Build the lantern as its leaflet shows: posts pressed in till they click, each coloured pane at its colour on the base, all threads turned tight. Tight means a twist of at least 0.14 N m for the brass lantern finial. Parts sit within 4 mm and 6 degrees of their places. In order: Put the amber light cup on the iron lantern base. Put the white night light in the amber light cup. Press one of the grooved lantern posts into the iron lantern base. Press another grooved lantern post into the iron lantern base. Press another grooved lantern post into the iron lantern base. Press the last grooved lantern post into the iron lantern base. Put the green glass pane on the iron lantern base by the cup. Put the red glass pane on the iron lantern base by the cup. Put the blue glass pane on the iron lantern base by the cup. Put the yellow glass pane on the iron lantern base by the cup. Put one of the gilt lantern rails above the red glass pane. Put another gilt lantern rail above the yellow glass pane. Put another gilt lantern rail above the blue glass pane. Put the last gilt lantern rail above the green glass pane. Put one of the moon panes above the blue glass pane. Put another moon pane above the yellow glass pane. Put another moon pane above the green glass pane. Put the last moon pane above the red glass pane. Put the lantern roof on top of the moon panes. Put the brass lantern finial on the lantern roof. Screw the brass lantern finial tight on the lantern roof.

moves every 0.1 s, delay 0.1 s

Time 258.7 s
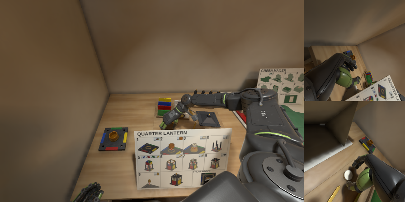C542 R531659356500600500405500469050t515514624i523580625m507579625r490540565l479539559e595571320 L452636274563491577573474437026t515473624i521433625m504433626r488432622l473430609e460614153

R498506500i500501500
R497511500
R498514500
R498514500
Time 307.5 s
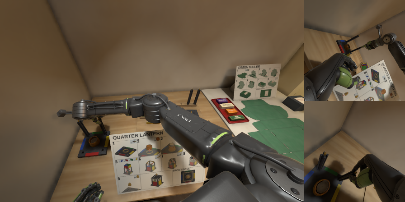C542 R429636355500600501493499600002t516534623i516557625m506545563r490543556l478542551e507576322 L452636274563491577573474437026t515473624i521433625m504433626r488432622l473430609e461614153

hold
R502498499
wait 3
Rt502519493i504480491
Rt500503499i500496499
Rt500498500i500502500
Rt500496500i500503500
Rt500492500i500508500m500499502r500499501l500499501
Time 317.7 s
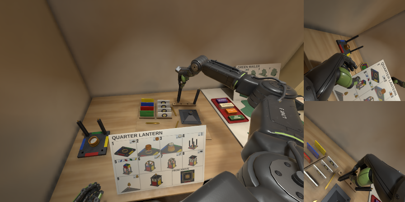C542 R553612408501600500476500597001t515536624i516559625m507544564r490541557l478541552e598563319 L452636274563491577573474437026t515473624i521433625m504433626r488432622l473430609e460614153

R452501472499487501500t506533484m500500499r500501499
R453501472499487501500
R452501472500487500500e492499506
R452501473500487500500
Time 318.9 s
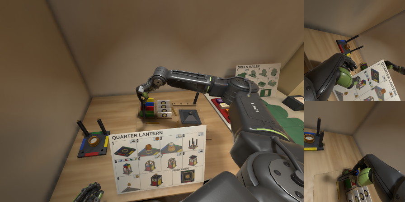C542 R488615372500600499424501565001t515536624i516559625m507545563r490542556l478541551e580566329 L452636274563491577573474437026t515473624i521433625m504433626r488432622l473430609e460614153

R454502472500487500500
R453501472500487501500
R453501472500487501500
R454501473500487500500
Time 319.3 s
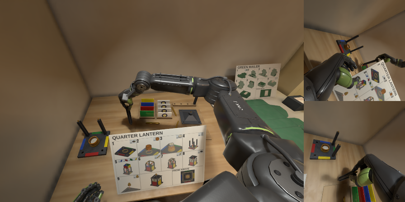C542 R470617361500600499414501550001t515536624i516559625m507545563r490542556l478541551e566568334 L452636274563491577573474437026t515473624i521433625m504433626r488432622l473430609e461614153

R455501473501487500500e460499504
R454500472501487501500
R454500472500487501500
R454500472500488500500
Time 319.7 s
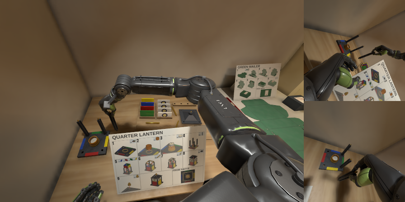C542 R447617349500600500405500530001t515536624i516559625m507545563r490542556l478541551e549568336 L452635274563491577573474437026t515473624i521433625m504433626r488432622l473430609e460614153

R455501473500488500500
R455501473500487501500
R454501472500487501500e454502486
R455501472500487501500e453499483
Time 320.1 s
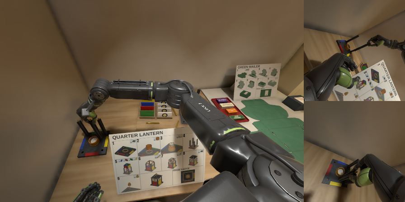C542 R427618337500600499401500511001t515536624i516559625m507545563r490542556l478541551e529570333 L452636274563491577573474437026t515473624i521433625m504433626r488432622l473430609e461614153

R455503473501487501500
R458506475501488500500
R468513479500491500500
R479520486500494501500
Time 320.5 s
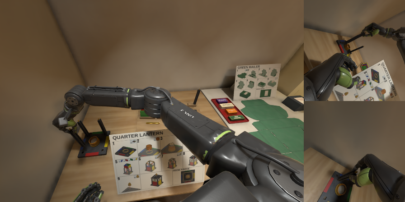C542 R407621326501600499400501492001t515536624i516559625m507545563r490542556l478541551e508571324 L452636274563491577573474437026t515473624i521433625m504433626r488432622l473430609e461614153

R491521494
R498515498
R501508500
hold
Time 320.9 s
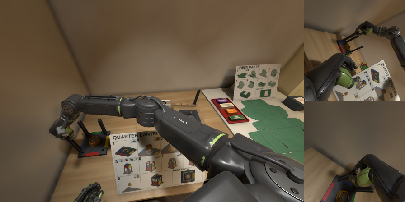C542 R403629324500600499401500488001t515536624i516559625m507545563r490542556l478541551e501576318 L452636274563491577573474437026t515473624i521433625m504433626r488432622l473430609e462614153

hold
hold
hold
hold
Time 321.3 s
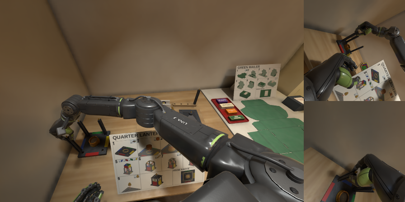C542 R403630324500600500401500488001t515536624i516559625m507545563r490542556l478541551e501577318 L452636274563491577573474437026t515473624i521433625m504433626r488432622l473430609e461614153

hold
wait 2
R503499500
R504499500
hold
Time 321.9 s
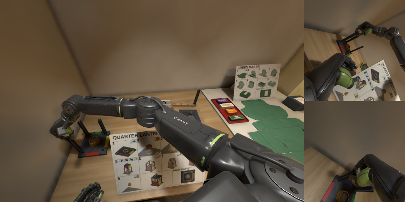C542 R403630324500600500401500488001t515536624i516559625m507545563r490542556l478541551e502577318 L452636274563491577573474437026t515473624i521433625m504433626r488432622l473430609e461614153

hold
hold
R501499500500501500500
R502501501500503501500
R502502501500504501500
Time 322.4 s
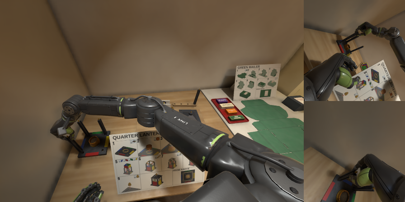C542 R404630324500600500401500490001t515536624i516559625m507545563r490542556l478541551e502577318 L452636274563491577573474437026t515473624i521433625m504433626r488432622l473430609e461614153

R503502501500504501500
R502501501500504501500
R502501501500504501500
hold
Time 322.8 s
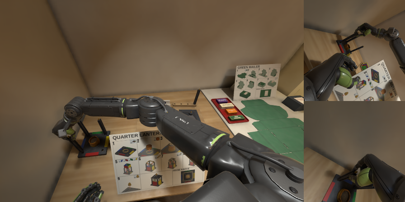C542 R404631325499600499400499496001t515536624i516559625m507545563r490542556l478541551e504578319 L452636274563491577573474437026t515473624i521433625m504433626r488432622l473430609e461614153

Rt507533484r500501499
hold
hold
hold
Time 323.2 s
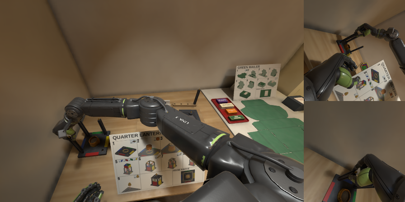C542 R404632325498600500400498497001t517536624i516559625m507545562r490543556l478541551e504578320 L452636274563491577573474437026t515473624i521433625m504433626r488432622l473430609e461614153

R501498499500498500500
R501498499500497500500
R501499499500497500500t503533484
R501499499500498500500
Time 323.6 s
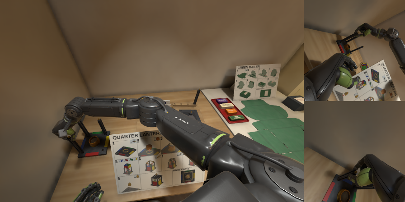C542 R404632325498600500400498495001t518536624i516559625m507545562r490543556l478541551e504578319 L452636274563491577573474437026t515473624i521433625m504433626r488432622l473430609e461614153

hold
R502498499500499500500
hold
hold
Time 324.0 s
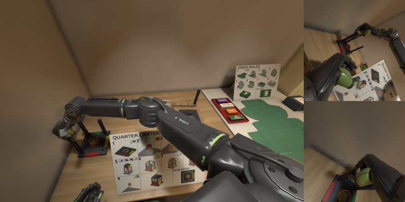C542 R404632324499600499400499492001t518536624i516559625m507545562r490543556l478541551e503578319 L452636274563491577573474437026t515473624i521433625m504433626r488432622l473430609e461614153

Rt502533484
hold
hold
R501498500500498500500
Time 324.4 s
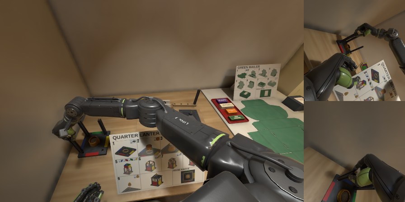C542 R404632324499600499400499492001t517536624i516559625m507545562r490543556l478541551e503578319 L452636274563491577573474437026t515473624i521433625m504433626r488432622l473430609e461614153

R501498500501496500500
R501499500501495500500
R501499500500495500500
R501498500500496500500
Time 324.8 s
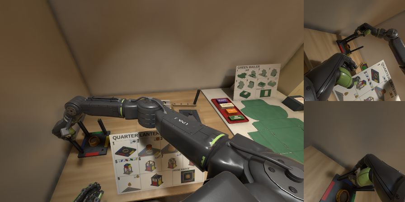C542 R404632325499600500401499487001t517536624i516559625m507545562r490543556l478541551e502578318 L452636274563491577573474437026t515473624i521433625m504433626r488432622l473430609e461614153

R501498500501496500500
R501499500501495500500
R501499500501496500500t502533484i507467482
R501498500500498500500
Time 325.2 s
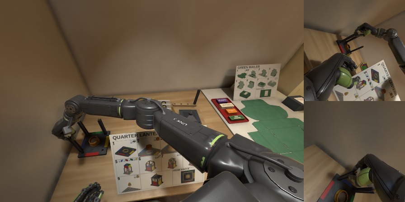C542 R404632325499600501402499480001t517536624i516559625m507545562r490543556l478541551e501578317 L452636274563491577573474437026t515473624i521433625m504433626r488432622l473430609e461614153

hold
hold
hold
hold
R501499499500502500500
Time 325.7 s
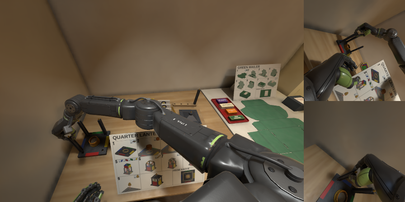C542 R404632325499600501402499479001t516536624i516559625m507545562r490543556l478541551e501578317 L452636274563491577573474437026t515473624i521433625m504433626r488432622l473430609e461614153

R501499499500503500500
R502499500500503501500
R502498500500504501500
hold
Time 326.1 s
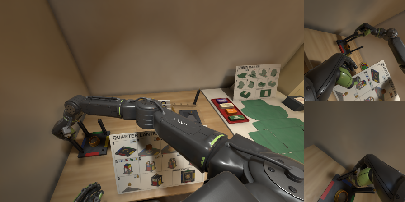C542 R404632325499600501402499482001t516536624i516559625m507545562r490543556l478541551e502578317 L452636274563491577573474437026t515473624i521433625m504433626r488432622l473430609e461614153

hold
hold
hold
Rt502532484
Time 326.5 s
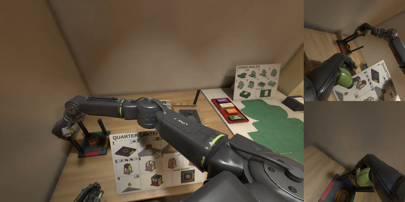C542 R404632325499600501401499485001t516536624i516559625m507545562r490543556l478541551e502578318 L452636274563491577573474437026t515473624i521433625m504433626r488432622l473430609e461614153

hold
hold
R501500500
R501501500499501499500
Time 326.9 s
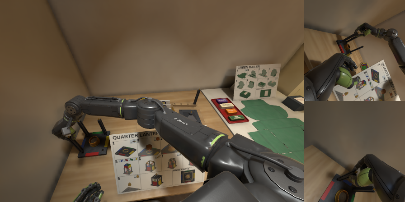C542 R404632325499600501401499484001t515536624i516559625m507545562r490543556l478541551e502578318 L452636274563491577573474437026t515473624i521433625m504433626r488432622l473430609e461614153

R502502499
R502503499
R502504500
R502505500
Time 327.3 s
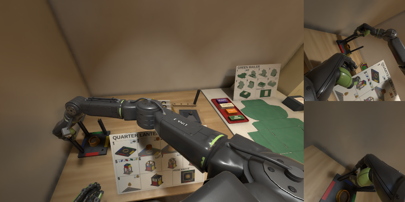C542 R404633325500600500401500485001t515536624i516559625m507545562r490543556l478541551e502579317 L452636274563491577573474437026t515473624i521433625m504433626r488432622l473430609e461614153

Re500500500
hold
R502505501500500500500
hold
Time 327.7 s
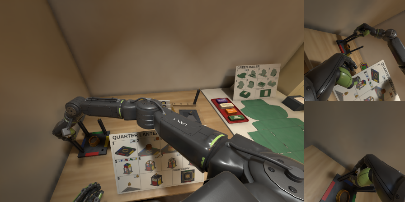C542 R403633325499600500401499485001t514536624i516559625m507545562r490543556l478541551e501578318 L452636275563491577573474437026t515473624i521433625m504433626r488432622l473430609e461614154

hold
R502500501
R502496501
R501493501
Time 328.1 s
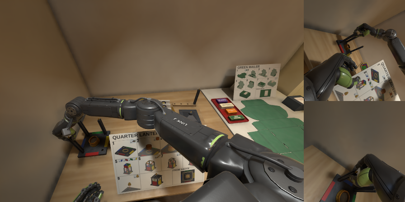C542 R404633325499600500401499485001t514536624i516559625m507545562r490543556l478541551e501578318 L452636274563491577573474437026t515473624i521433625m504433626r488432622l473430609e461614154

R501491500
hold
hold
hold
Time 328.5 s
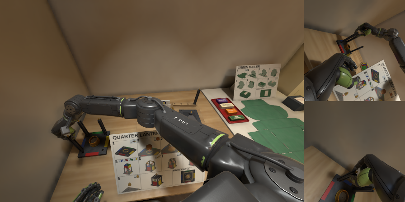C542 R404631325499600500401499485001t514536624i516559625m507545562r490543556l478541551e502577318 L452636274563491577573474437026t515473624i521433625m504433626r488432622l473430609e461614153

R501498500t506532485
hold
hold
hold
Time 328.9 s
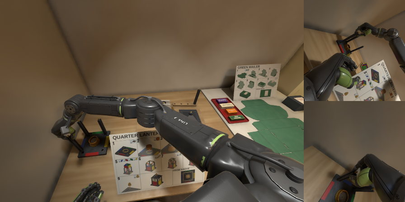C542 R404631325499600500401499485001t515536624i516559625m507545562r490543556l478541551e502577318 L452636274563491577573474437026t515473624i521433625m504433626r488432622l473430609e461614153

R502499499500502500500
R502499499500503501500
R501499499500504501500
R501500499499505501500
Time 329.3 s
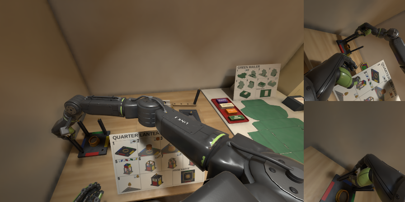C542 R404631325499600500401499488001t515536624i516559625m507545562r490543556l478541551e503577319 L452636274563491577573474437026t515473624i521433625m504433626r488432622l473430609e461614153

R501500499499505501500
R502500500500504501500
R502499500500504501500
R502499499500503501500
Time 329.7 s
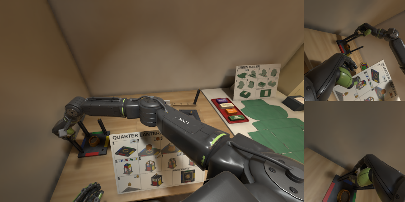C542 R404631325497600499400497495001t515536624i516559625m507545562r490543556l478541551e504578320 L452636274563491577573474437026t515473624i521433625m504433626r488432622l473430609e461614153

R501499499500502501500
hold
hold
hold
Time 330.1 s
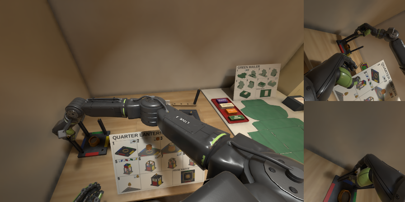C542 R404631324496600499400496498001t515536624i516559625m507545562r490543556l478541551e505578320 L452636274563491577573474437026t515473624i521433625m504433626r488432622l473430609e461614153

hold
R502499500500498500500
R502499500501497499500
R502499500501497499500
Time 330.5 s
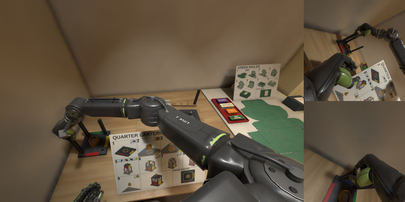C542 R404632325497600499400497496001t515536624i516559625m507545562r490543556l478541551e505578320 L452636274563491577573474437026t515473624i521433625m504433626r488432622l473430609e461614153

R501499500501497500500
R501499500500498500500
hold
hold
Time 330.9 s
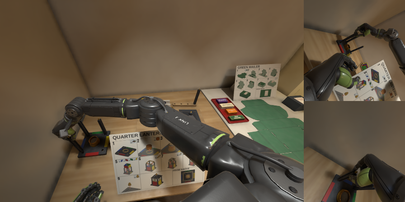C542 R404632325498600500400498493001t515536624i516559625m507545562r490543556l478541551e504578319 L452636274563491577573474437026t515473624i521433625m504433626r488432622l473430609e461614153

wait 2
R502499500
R502500499500499501500
R502502499
R501503500
R501504500
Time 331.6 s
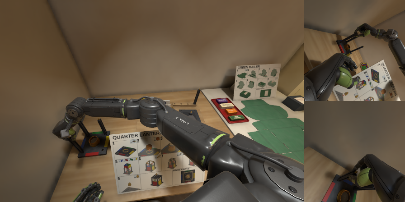C542 R404632324497600500400497492001t515536624i516559625m507545562r490543556l478541551e504579319 L452636274563491577573474437026t515473624i521433625m504433626r488432622l473430609e461614153

R501503499
R502502500
hold
hold
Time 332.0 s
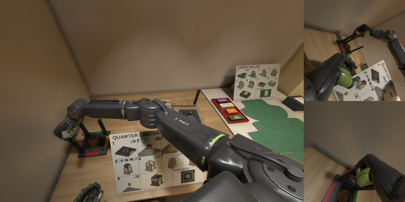C542 R404634325497600500400497492001t515536624i516559625m507545562r490543556l478541551e504580319 L452636274563491577573474437026t515473624i521433625m504433626r488432622l473430609e461614153

hold
R501498499
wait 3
R501502500
R501506500
R502508500
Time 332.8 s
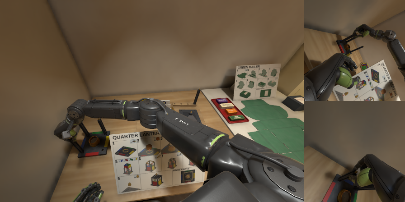C542 R404635325497600500400497492001t515536624i516559625m507545562r490543556l478541551e504580319 L452636274563491577573474437026t515473624i521433625m504433626r488432622l473430609e461614153

R502509500
R502512500
R503513500e499503499
R503513501t505533484
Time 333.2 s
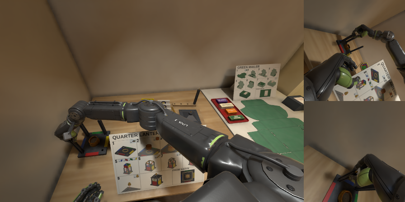C542 R403636325496600500400496492001t515536624i516559625m507545562r490543556l478541551e503581318 L452636275563491577573474437026t515473624i521433625m504433626r488432622l473430609e461614154

R502512501
R502510501
R502506500
R502502500
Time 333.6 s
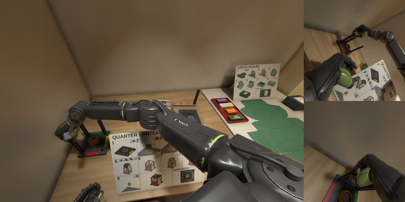C542 R403636325496600500400496492001t515536624i516559625m507545562r490543556l478541551e503580319 L452636275563491577573474437026t515473624i521433625m504433626r488432622l473430609e460614154

R502498500
R502496500
R502495499
hold
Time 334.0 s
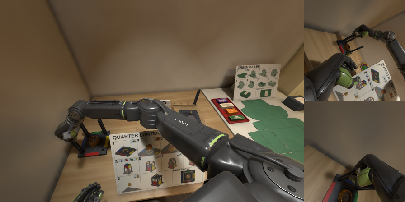C542 R404636324497600499400497492001t515536624i516559625m507545562r490543556l478541551e504580319 L452636274563491577573474437026t515473624i521433625m504433626r488432622l473430609e461614153

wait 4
R502498499
hold
hold
hold
Rt503521492i504479491
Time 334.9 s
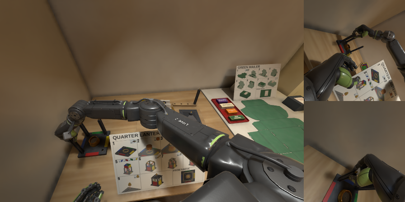C542 R404636325497600500400497492001t515536624i516559625m507545562r490543556l478541551e504580319 L452636274563491577573474437026t515473624i521433625m504433626r488432622l473430609e462614153

Rt500504499i500496499
Rt500498500i499502500
Rt500496500i499503500
Rt500491500i499507500m500500502r500499501l500499501
R501499500t501488500i500510499r500499502l500499504
Rt500492500m500499507r500499505l500499503
